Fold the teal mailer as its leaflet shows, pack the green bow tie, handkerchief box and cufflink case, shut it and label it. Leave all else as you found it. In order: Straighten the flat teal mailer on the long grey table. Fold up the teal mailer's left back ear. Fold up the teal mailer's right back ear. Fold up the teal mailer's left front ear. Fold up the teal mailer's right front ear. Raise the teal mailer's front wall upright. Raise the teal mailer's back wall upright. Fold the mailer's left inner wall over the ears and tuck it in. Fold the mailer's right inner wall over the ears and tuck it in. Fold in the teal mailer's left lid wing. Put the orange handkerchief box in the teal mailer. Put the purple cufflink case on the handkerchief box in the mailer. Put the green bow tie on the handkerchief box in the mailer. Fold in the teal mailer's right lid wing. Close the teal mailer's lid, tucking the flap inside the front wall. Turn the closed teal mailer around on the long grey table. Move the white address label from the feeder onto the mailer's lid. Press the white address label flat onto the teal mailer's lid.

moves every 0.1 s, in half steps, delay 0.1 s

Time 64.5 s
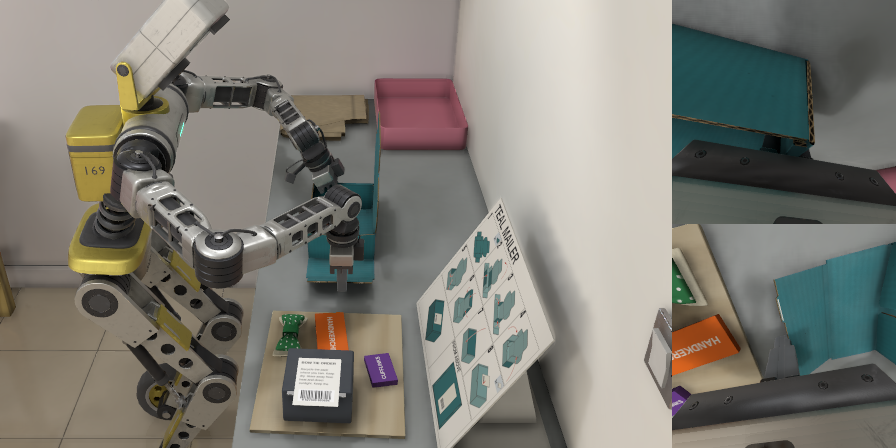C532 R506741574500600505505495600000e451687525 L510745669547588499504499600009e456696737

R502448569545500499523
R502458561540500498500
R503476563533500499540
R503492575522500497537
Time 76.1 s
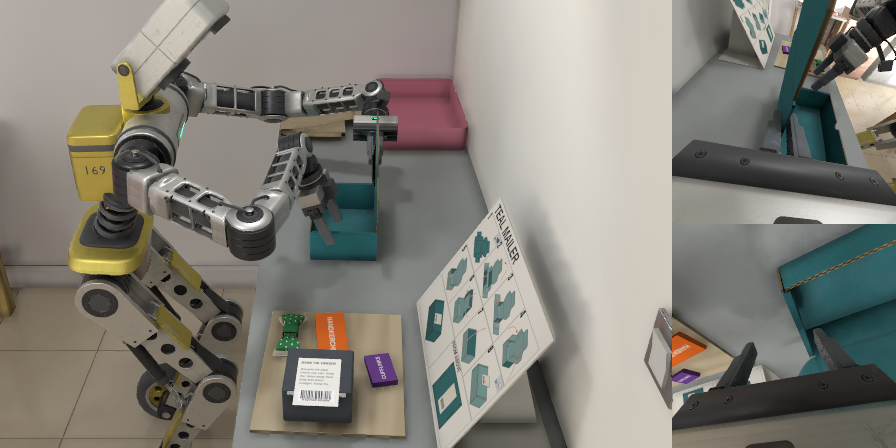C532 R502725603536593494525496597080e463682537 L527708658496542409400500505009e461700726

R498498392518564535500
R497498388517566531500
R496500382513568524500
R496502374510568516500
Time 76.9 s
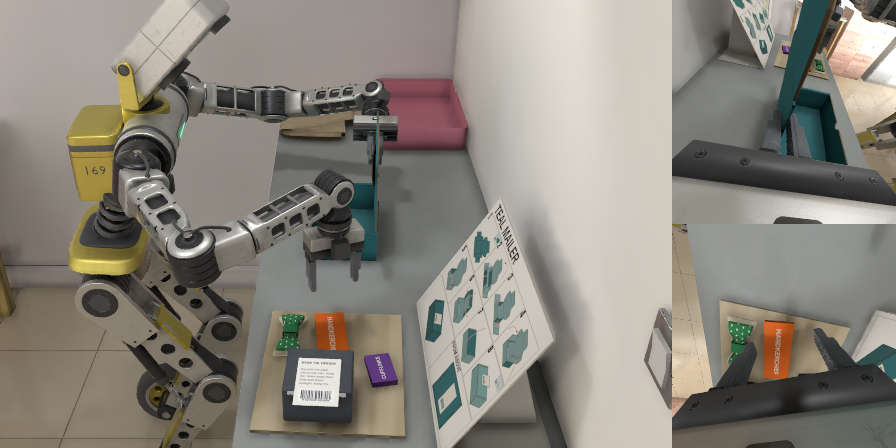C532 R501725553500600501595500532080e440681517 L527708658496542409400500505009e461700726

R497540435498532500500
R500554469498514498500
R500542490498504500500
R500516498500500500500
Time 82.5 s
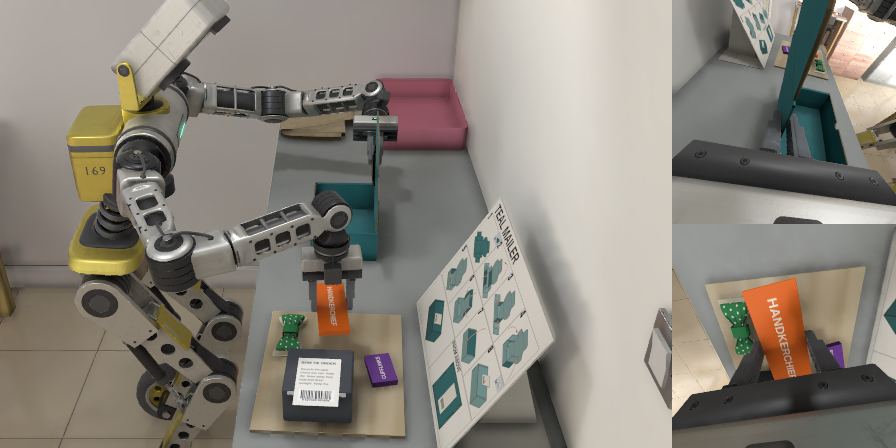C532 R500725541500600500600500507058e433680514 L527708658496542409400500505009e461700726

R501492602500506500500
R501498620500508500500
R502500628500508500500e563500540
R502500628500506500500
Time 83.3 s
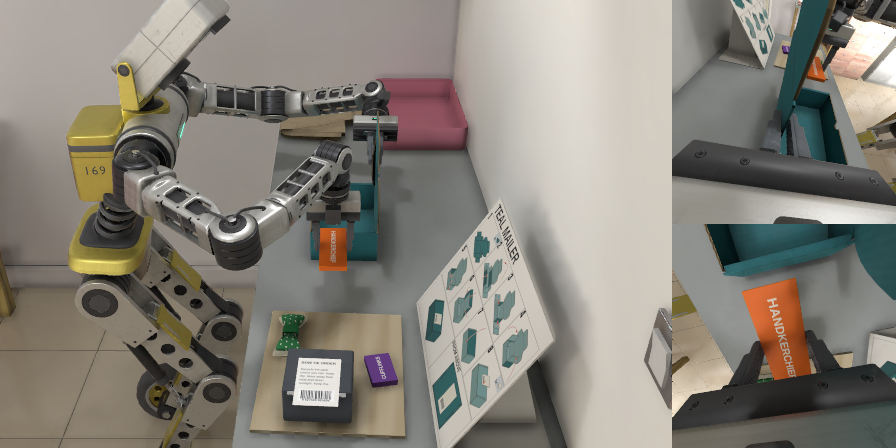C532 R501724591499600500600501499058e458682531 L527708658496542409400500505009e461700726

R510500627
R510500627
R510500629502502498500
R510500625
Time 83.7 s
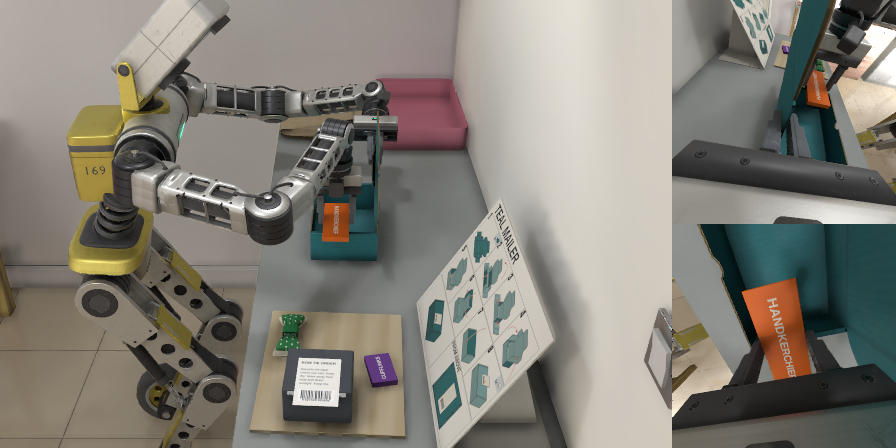C532 R503724618499600500600500497058e471682552 L527708658496542409400500505009e461700726

R508504607500502500500
R507512584500502500500
R508534549
R509558523
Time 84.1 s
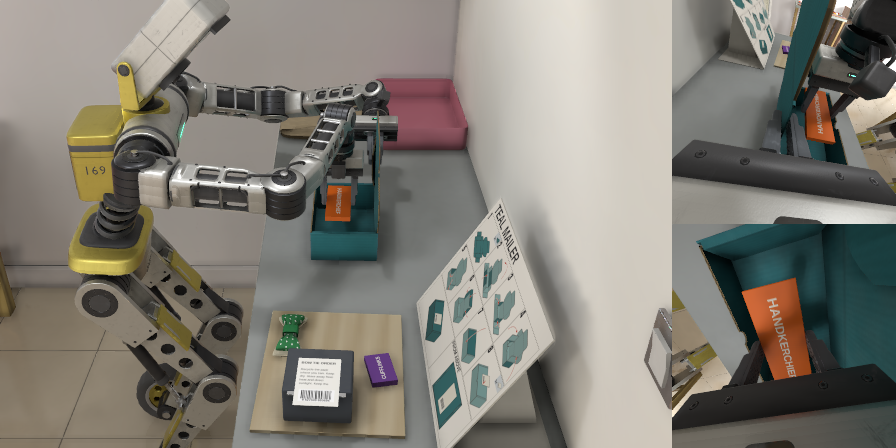C532 R505726639500600500600500495058e477681573 L527708658496542409400500505009e461700726

R509578506
R508584500
R506570499
R504550499
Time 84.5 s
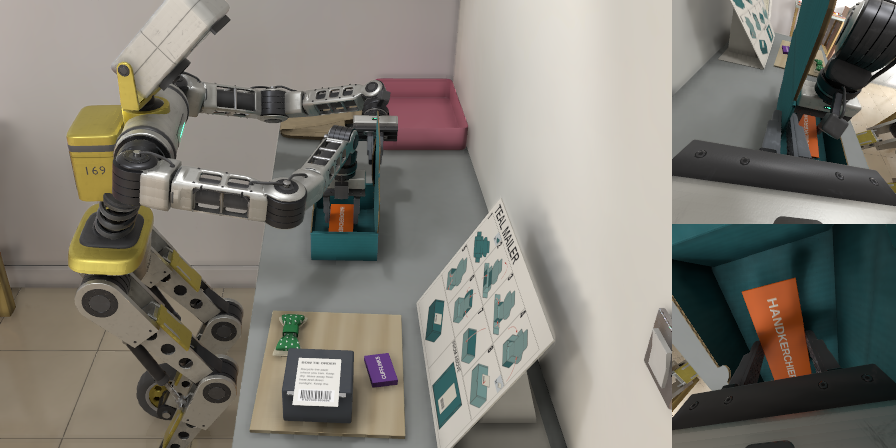C532 R507742641500600500600500495058e477688576 L527708658496542409400500505009e461700726

R500526500
hold
hold
R500502500500500500515
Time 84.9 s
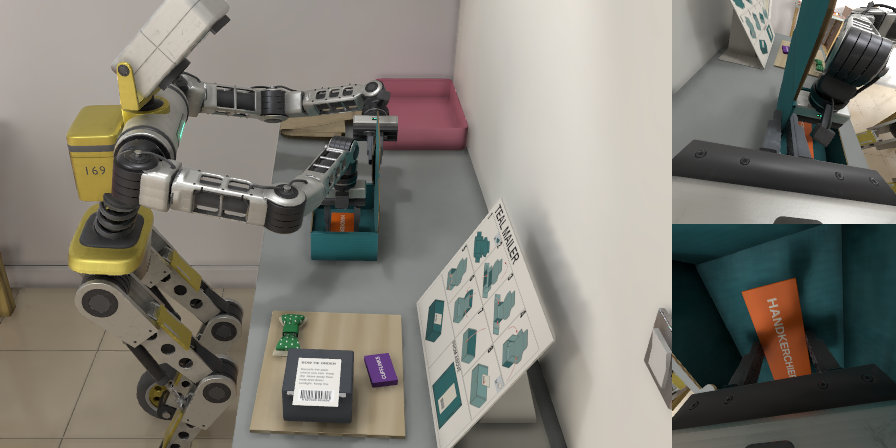C532 R507746641500600500600500495058e476691576 L527708658496542409400500505009e461700726

hold
hold
hold
R498472500
R492422500
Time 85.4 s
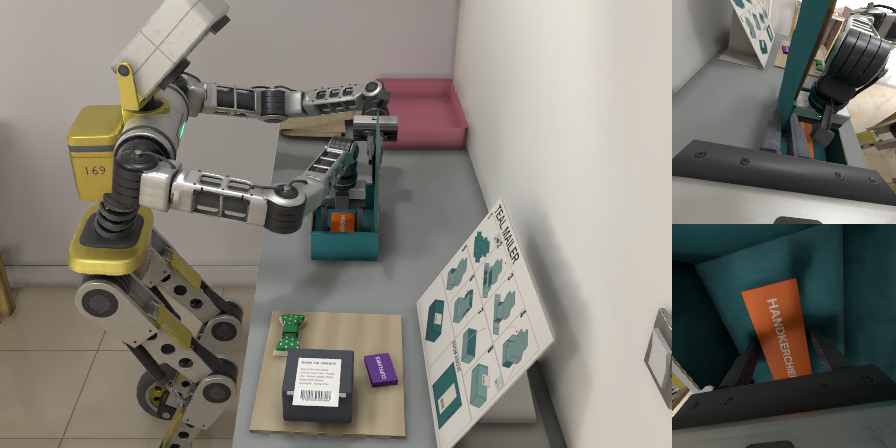C532 R507747641500600500600500495073e476692576 L527708658496542409400500505009e461700726

R489396496
R488404492
R490434473496500501500
R493464446494498499500
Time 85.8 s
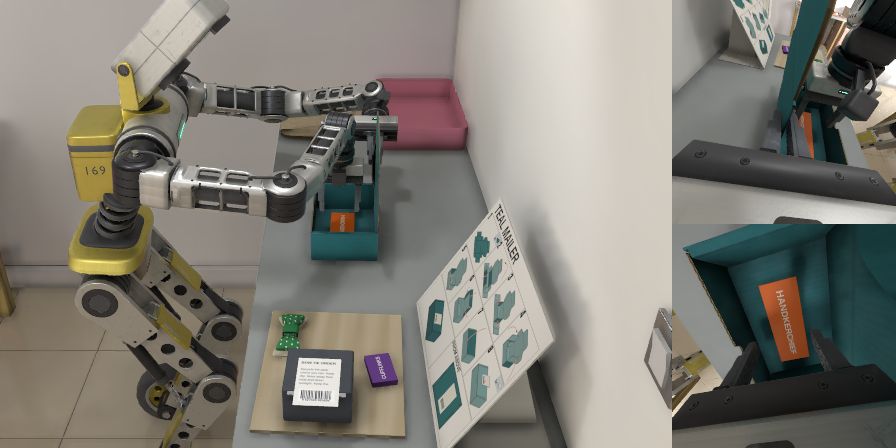C532 R505731640500600500600500495073e477683574 L527708658496542409400500505009e461700726

R495486415490496500500e491472437
R495494389486494501500e481470418 Le501494504
R494496375486492501500e473478410
R493498371486492501500e464470407
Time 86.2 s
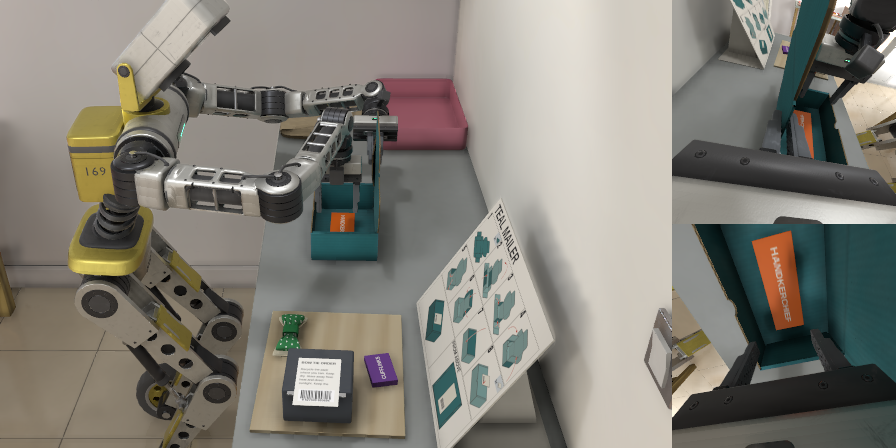C532 R504724623501600493600499498073e475677561 L527708658496542409400500505009e461700726

R493500371484494501500e460470414
R494498373484494501500
R498498372486494501500
R504498372488494500500
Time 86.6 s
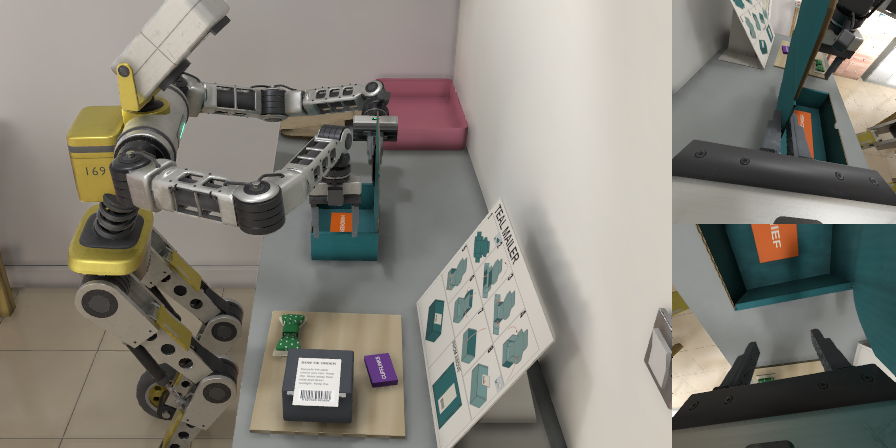C532 R502723596501598482600500503073e466673543 L527708658496542409400500505009e461700727

R511498375490492500500
R521500377492494500500
R532502377494494499500
R536502380498494500500
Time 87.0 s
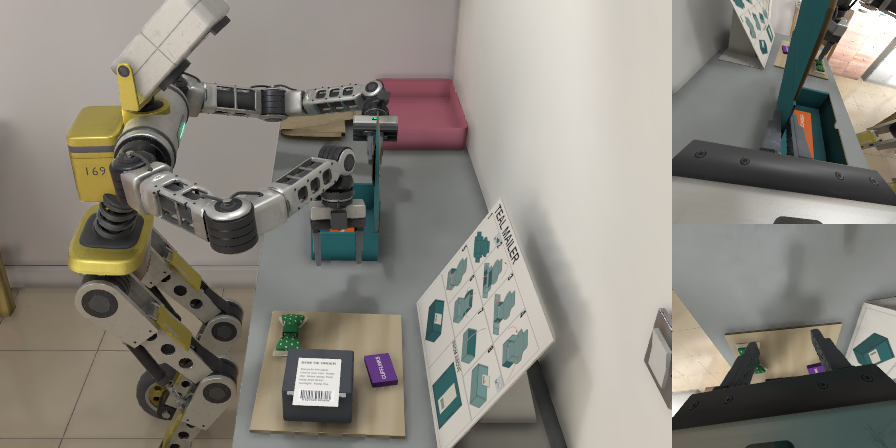C532 R505723569502597476600500508073e455673529 L527708658496542409400500505009e461700727

R539502382500494500500
R541502383500494500500
R541502383498494500500e485496489
R541502383498494498500
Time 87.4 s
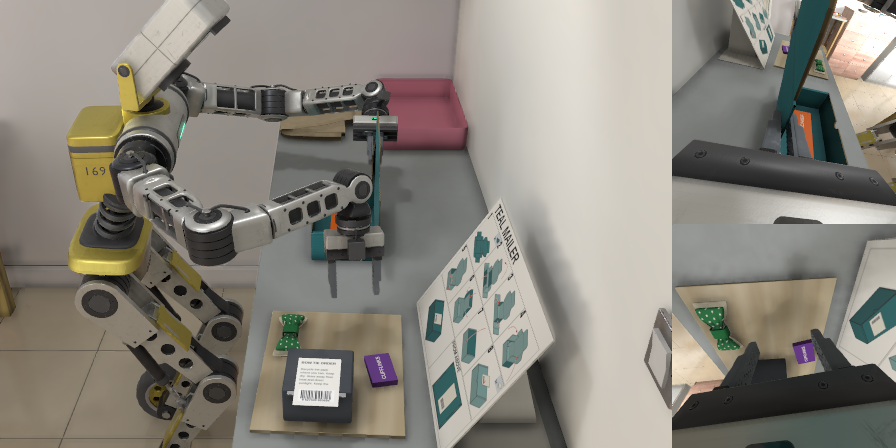C532 R512723546503597475599500512073e448674522 L527708658496542409400500505009e461700727

R539506392500494498500
R533512405
R527526433
R515548464498498498500
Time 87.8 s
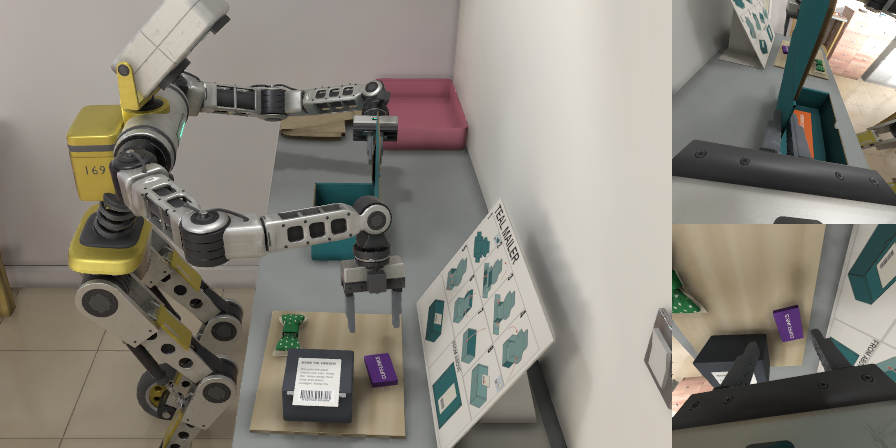C532 R521725520504597475599500516073e447674522 L527708658496542409400500505009e461699727

R506548489
R502526498
hold
hold
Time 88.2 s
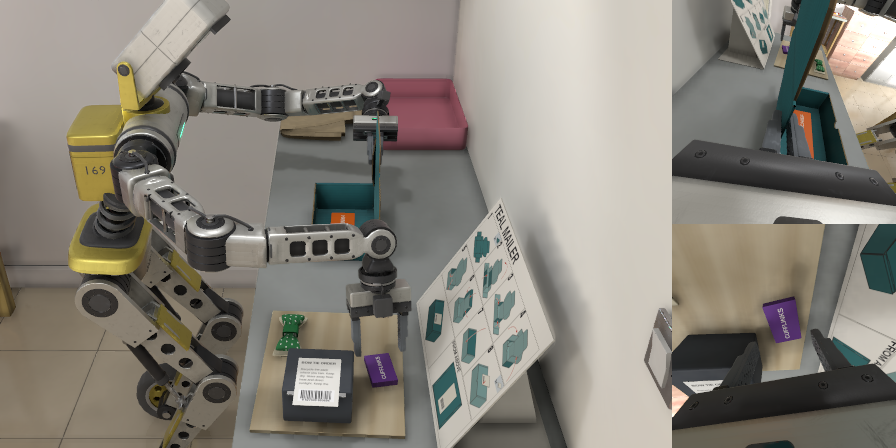C532 R522733515504597474599500517073e448677522 L527708658496542409400500505009e461699727

hold
R503524504
R503548505
R503556504
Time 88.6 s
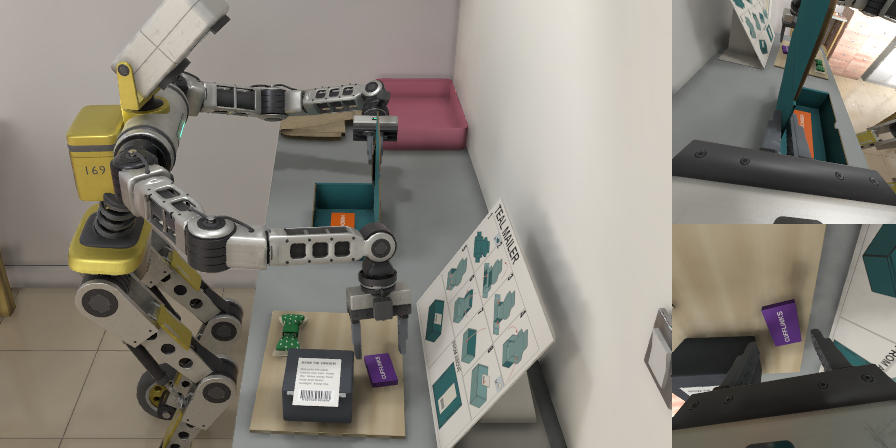C532 R523736515505597474599500517073e448677522 L527708658496542409400500505009e461699727

R500546502
R500526502
hold
R500500500
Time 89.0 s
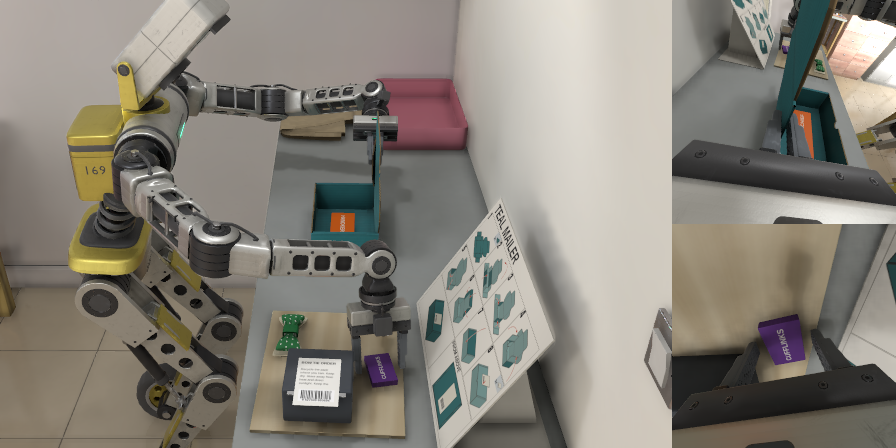C532 R523744516505597474599500517073e449681523 L527708658496542409400500505009e461699727

R500500500500500500497
hold
R500500500500500500497
hold
R500500500500500500497
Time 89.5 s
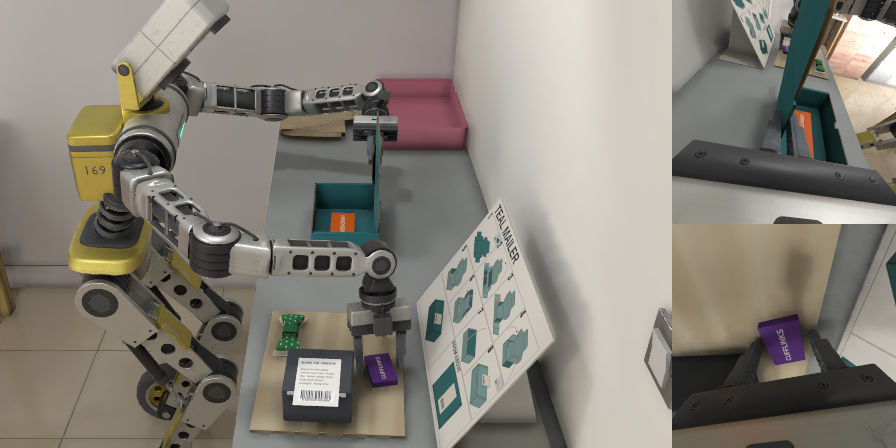C532 R523744516505597474599500517066e449681523 L527708658496542409400500505009e461699727

hold
R500500500500500500497
hold
R500500500500500500497
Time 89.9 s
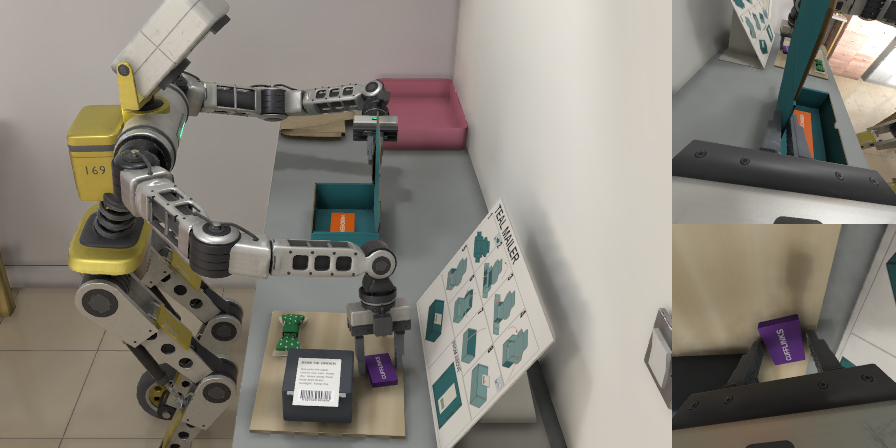C532 R523744516505597474599500517060e449681523 L527708658496542409400500505009e461699727

hold
R500500500500500500497
hold
R500500500500500500497
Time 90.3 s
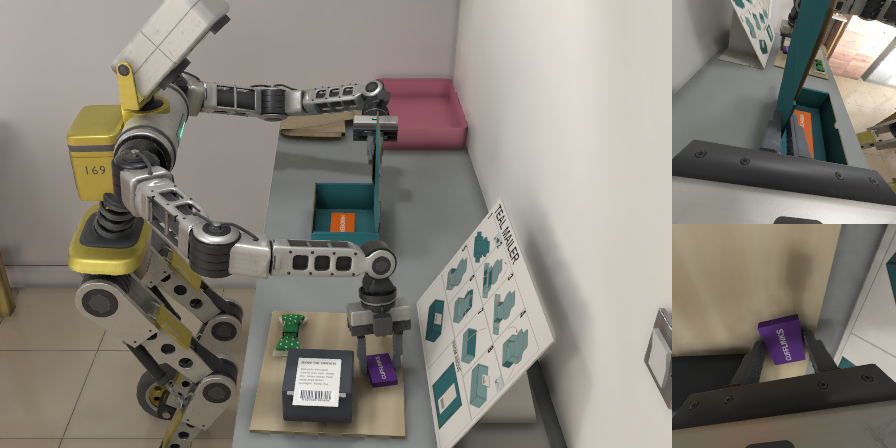C532 R523744516505597474599500517054e449681523 L527708658496542409400500505009e461699727

hold
R500500500500500500497
hold
R500500500500500500497
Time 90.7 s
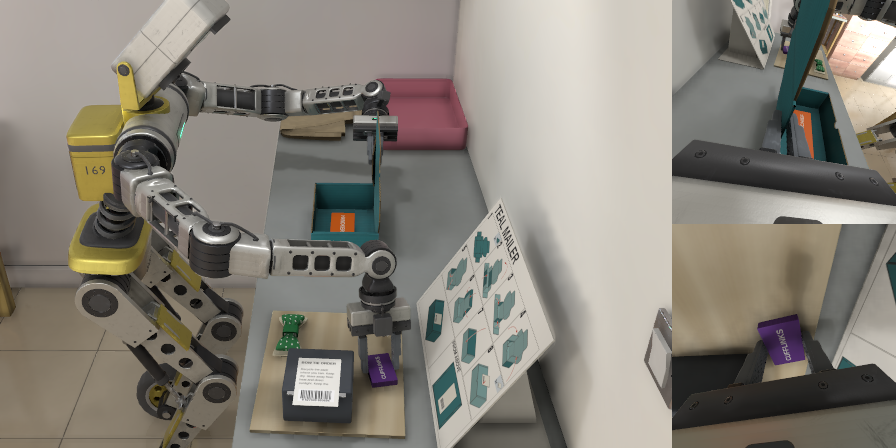C532 R523744516505597474599500517048e449681523 L527708658496542409400500505009e461699727

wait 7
R500496500
R500476500
R500452500
R500440500
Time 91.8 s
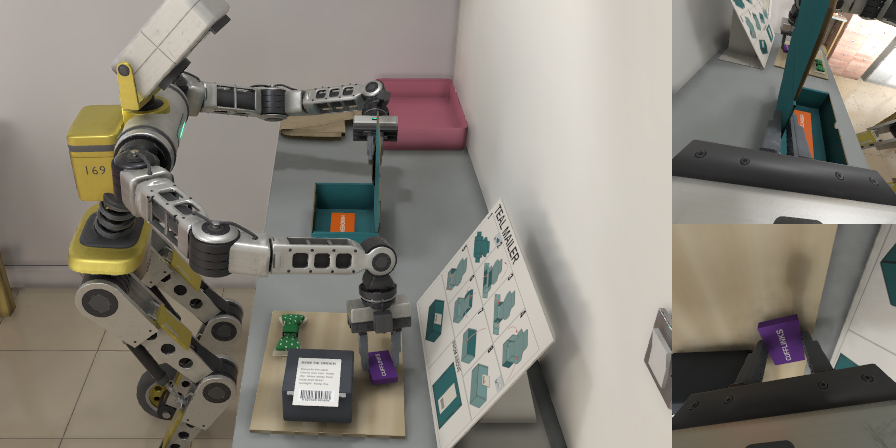C532 R523741516505597474599500517047e449680523 L527708658496542409400500505009e461699727

R500444500
R500466500
hold
hold
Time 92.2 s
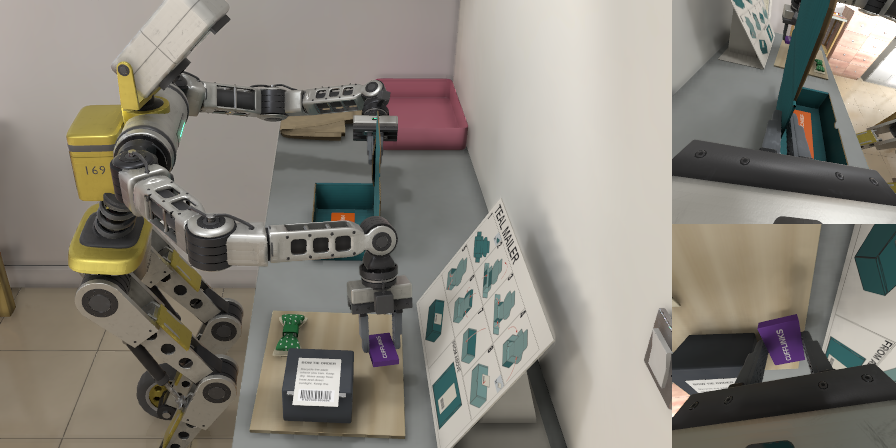C532 R523732516505597474599500517047e449677523 L527708658496542409400500505009e461699727

hold
hold
R497474505500498500500
R495452513500494500500
R485456538500486500500
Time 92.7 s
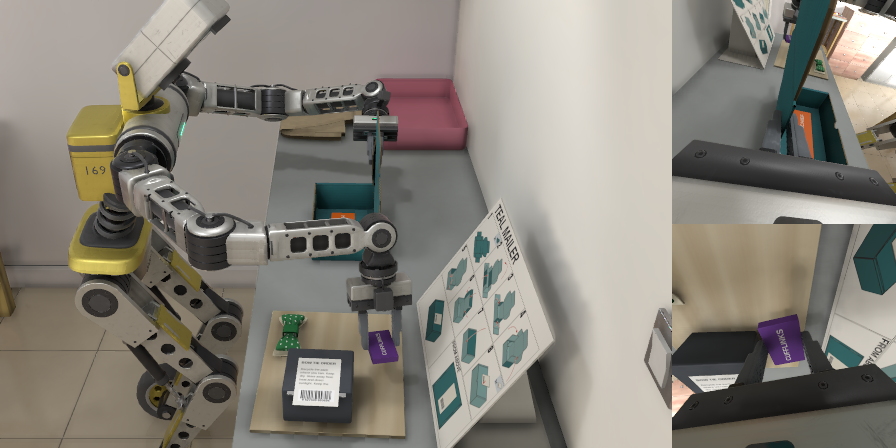C532 R523730516505597474599500517047e448676522 L527708658496542409400500505009e461699727

R477478564500474502500
R465492589500464500500
R459498607500458500500
R454500614500456502500
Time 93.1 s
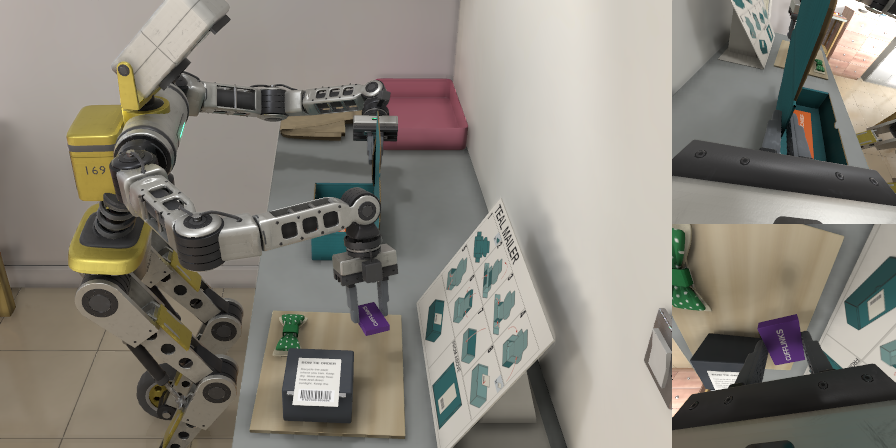C532 R517724531510596476593500538047e444674520 L527708658496542409400500505009e461699727

R455502616500454502500
R455502616502454500500
R455500618502454500500
R462500620500454502500e526492517
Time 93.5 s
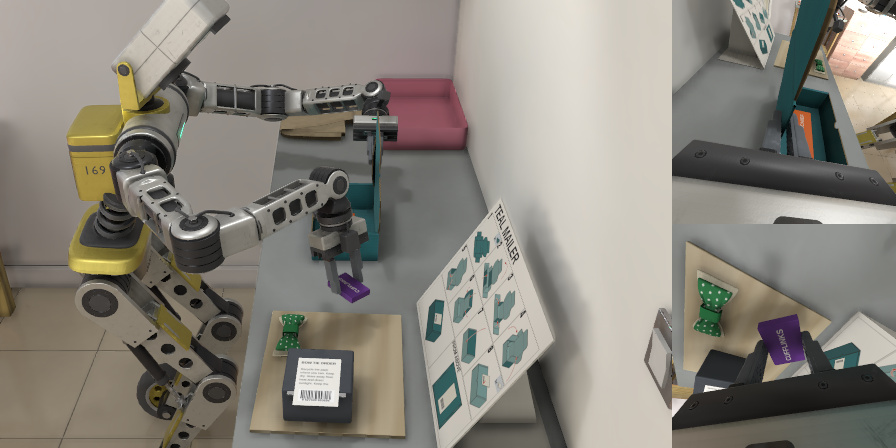C532 R508724553517596479577500563047e443675519 L527708658496542409400500505009e461699727

R468500623500454502500
R481500624500458502500
R491500624502460502500
R502500626502462500500
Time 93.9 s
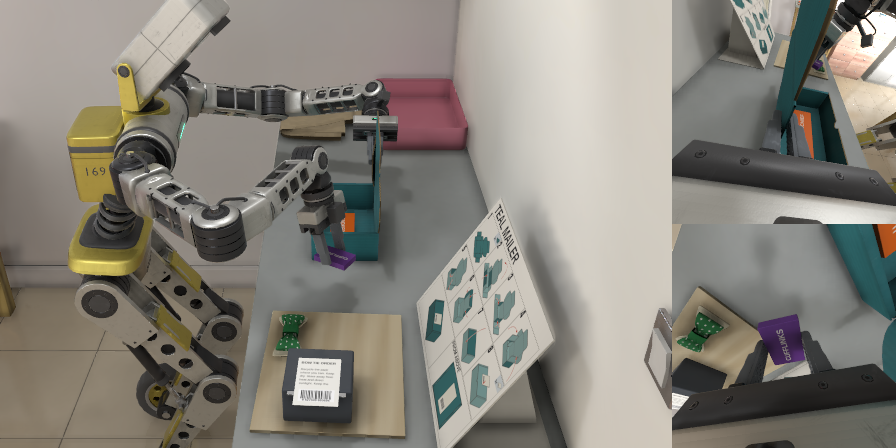C532 R501724582523597487549500587047e452674525 L527708658496542409400500505009e461700727

R508500625500464500500
R510500627500464500500
R512500624502464500500
R509500613502466500500
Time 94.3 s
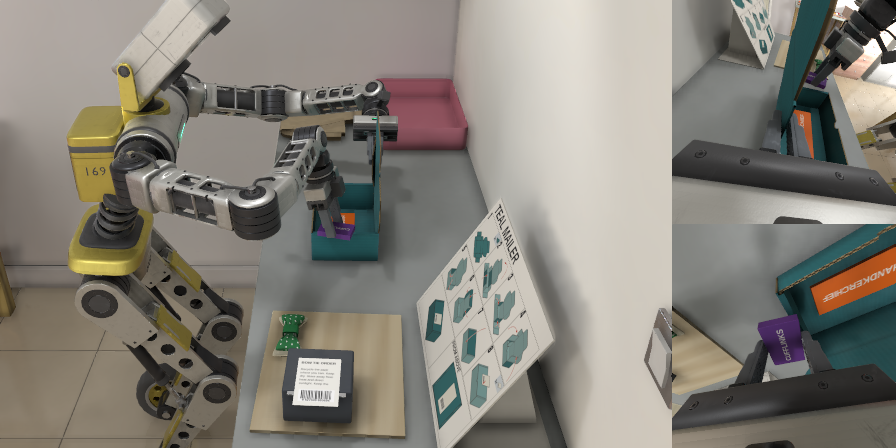C532 R503724609525597493524500597047e466673542 L527708658496542409400500505009e461700727

R508506596500472500500e534496575
R507522564500482500500e521502551
R509540535502490500500
R511564512
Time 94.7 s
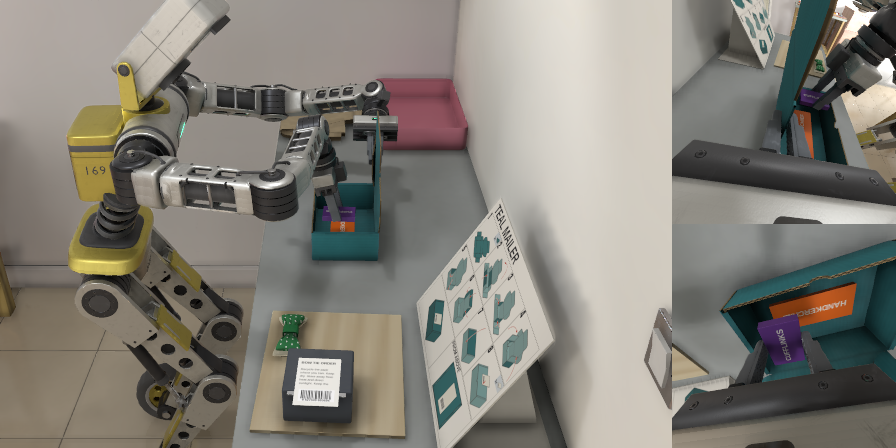C532 R504726626526597498507501600047e473673557 L527708658496542409400500505009e461700727

R509576502
R506568499
R504546499
R502524500
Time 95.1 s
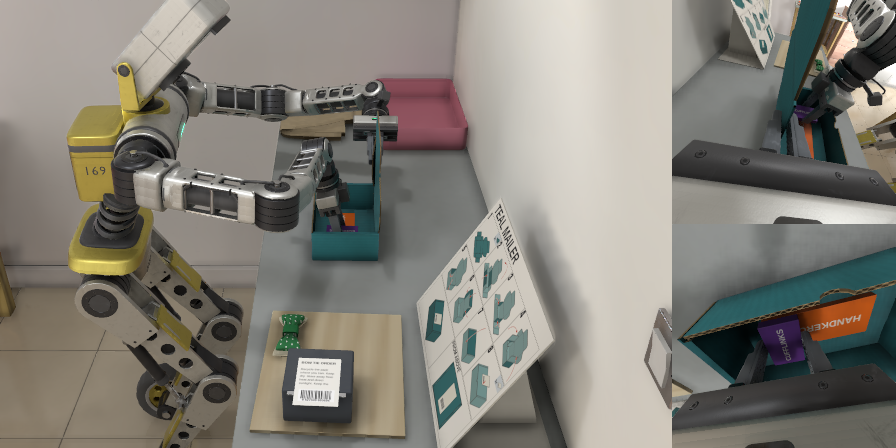C532 R506741628526597499505500600047e474680559 L527708658496542409400500505009e461700727

hold
hold
R498500498500500500515
hold
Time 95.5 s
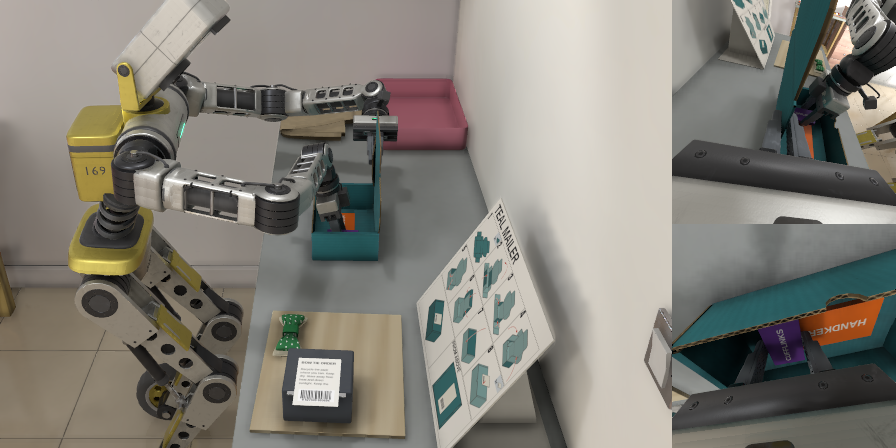C532 R506743628526597499505500600047e474682559 L527708658496542409400500505009e461700727

R500500500
hold
R500490500
R494448499
R487406499500500500492
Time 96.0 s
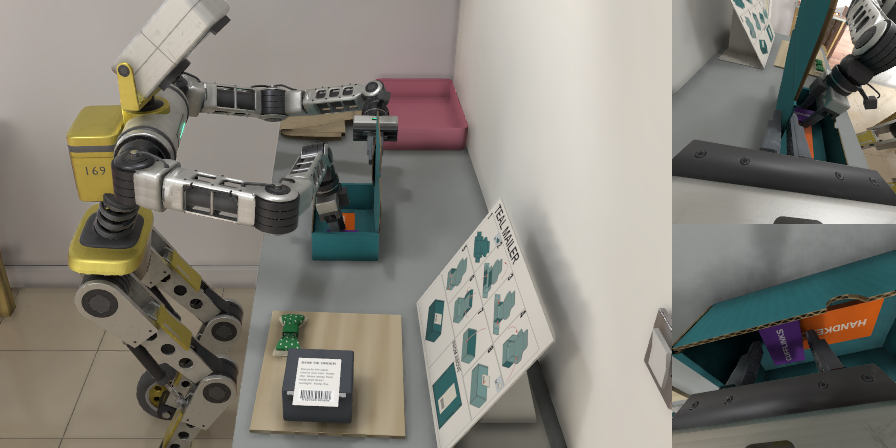C532 R506743628526597499506500600062e474682559 L527708658496542409400500505009e461700727

R484408491500504502500
R486438474504512507500
R484470442508526517500
R480488412511542524500
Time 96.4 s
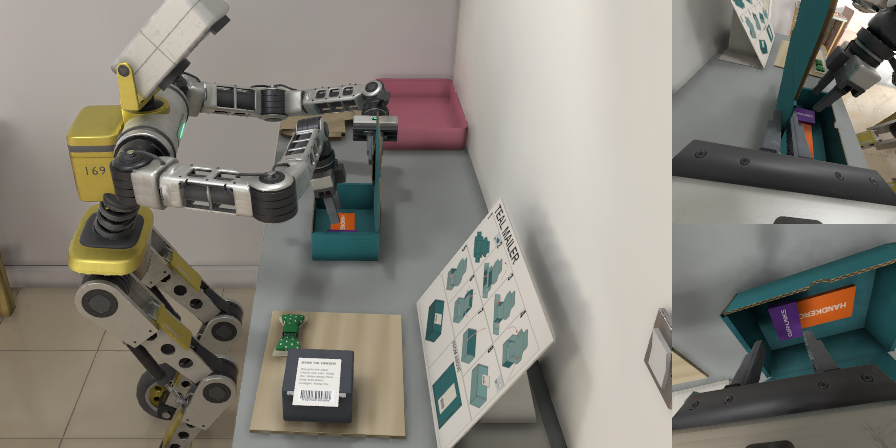C532 R503725625524597499509499600054e473674556 L527708658496542409400500505009e461700727

R477498390514552530500
R476498383517556531500
R473498379517556533500
R473498379517558531500
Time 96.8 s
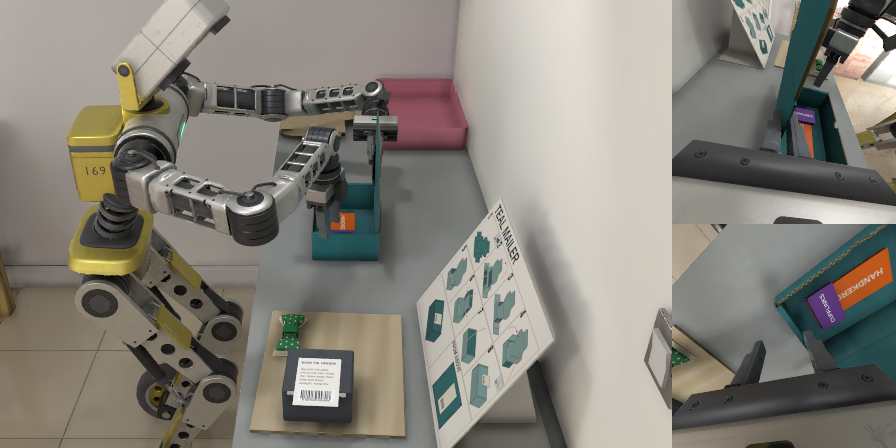C532 R499724604504600505544494590054e463676537 L527708658496542409400500505009e461700727

R473498381516558527500
R469498382513560524500
R465498383510562516500
R461500383506562509500
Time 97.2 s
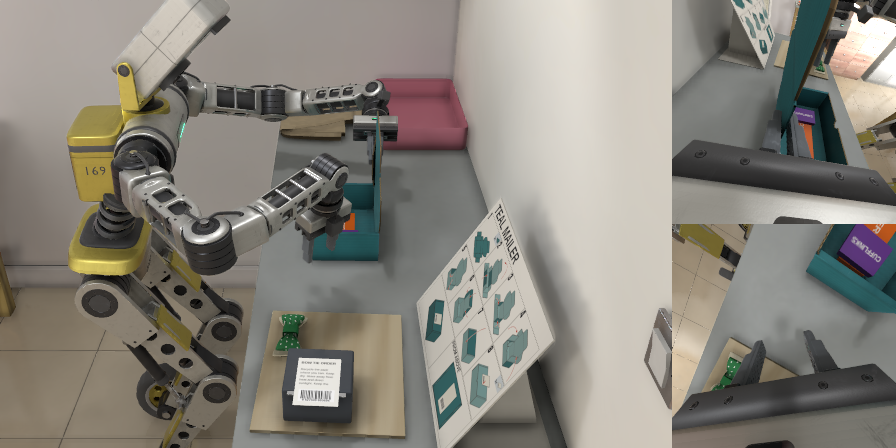C532 R493723578489598519579497562054e445678520 L527708658496542409400500505009e461700727

R459500384503564505500
R458502388500564502500
R461508400498556500500
R468516417498544500500
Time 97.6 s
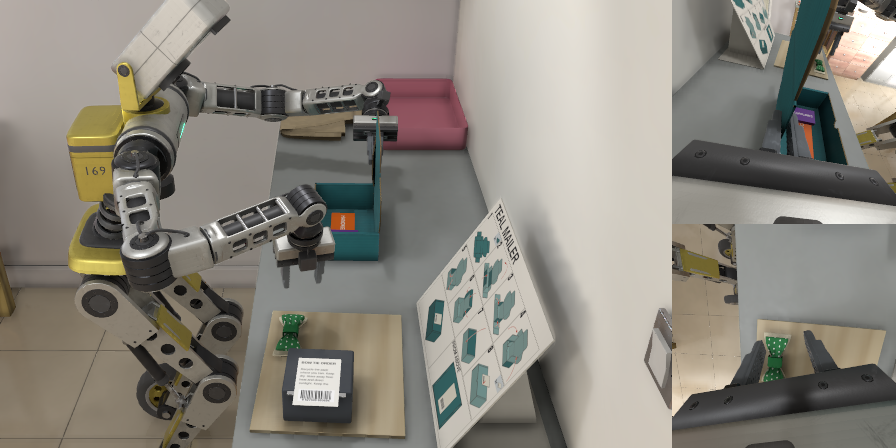C532 R484723553495596526598500519054e421678509 L527708658496542409400500505009e461700727

R481536449500528500500
R491552475500514500500
R496540493
hold
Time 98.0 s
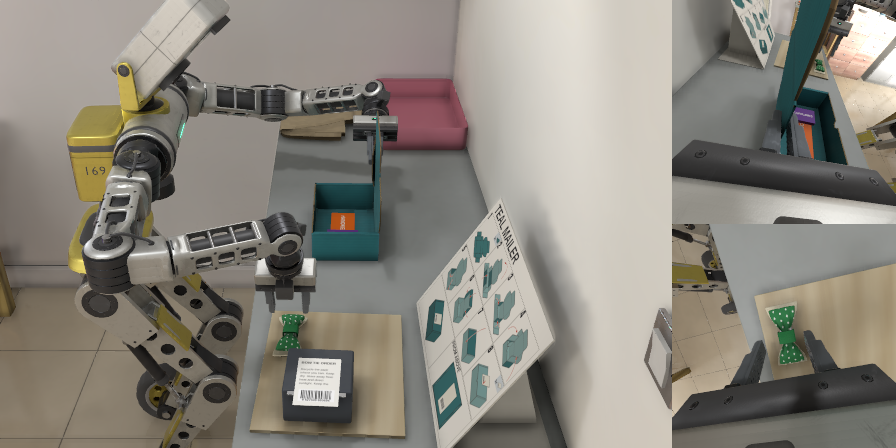C532 R479730541502596526600500495054e409677507 L527708658496542409400500505009e461700727

hold
R500500500
R500504500
R502526500500502500500
R502546500500504500500
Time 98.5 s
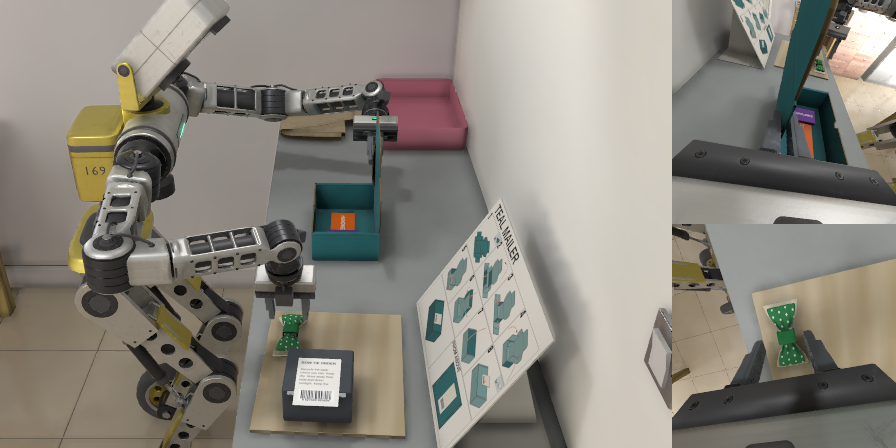C532 R479732541502596526600500495054e409677507 L527708658496542409400500505009e461700727

R502552500
R500544502
R500526500
R500510500
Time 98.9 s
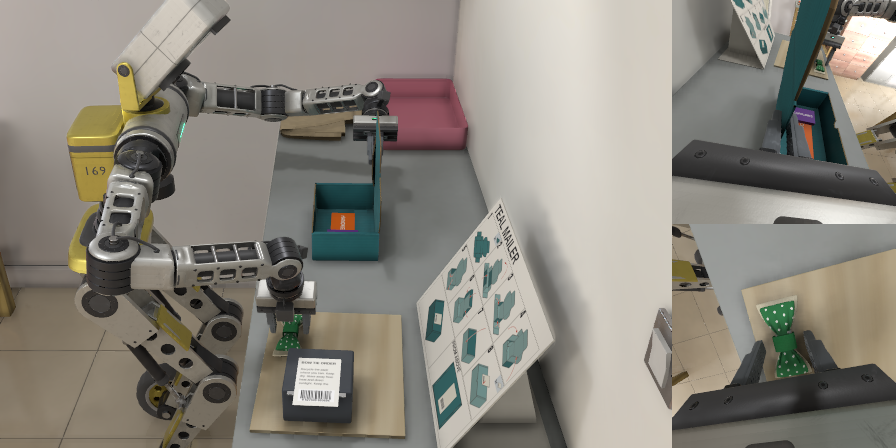C532 R480742541502596526600500493054e410678507 L527708658496542409400500505009e461700727

hold
hold
R500500500500500500497
hold
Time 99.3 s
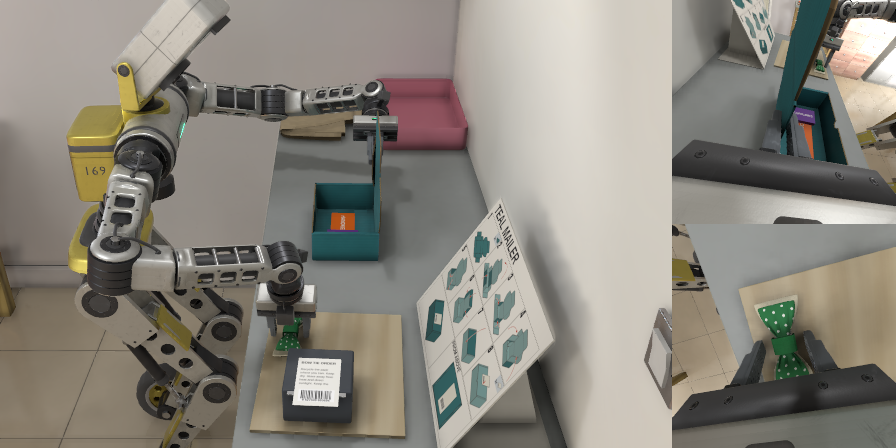C532 R480743541502596526600500494054e410678507 L527708658496542409400500505009e461700727

R500500500500500500496
hold
R500498500500500500497
hold
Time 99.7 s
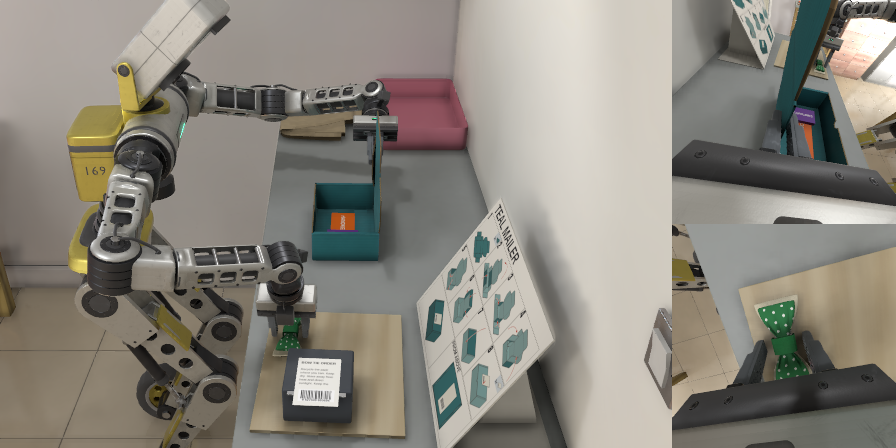C532 R480743541502596526600500493050e410678507 L527708658496542409400500505009e461700727

R500500500500500500497
hold
R500500500500500500497
R500500500
